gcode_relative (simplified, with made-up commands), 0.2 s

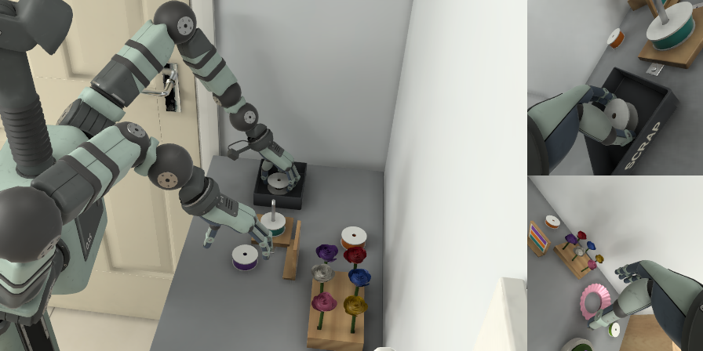R 411 -102 306, 0 0 -100, 100 0 0, 81, tips 13 -10 103, 18 89 104, 3 90 105, -11 90 102. L 476 387 19, 0 1 -100, -96 29 0, 48, tips 12 -6 104, 20 -69 105, 5 -66 105, -8 -34 53. Base. Camera 483 -871 1112, -3 76 -65, 100 4 1

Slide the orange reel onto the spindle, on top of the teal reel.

T2 G91 G1 X0.0 Y0.0 Z0.0 A0.0 B0.0 C0.0 S64.1
T2 M100 (thumb) 0.9 2.7 0.1
T2 M100 (index) 0.0 -3.6 0.0
T2 M100 (middle) 0.0 -4.7 0.0
T2 M100 (ring) 0.0 -0.1 1.7
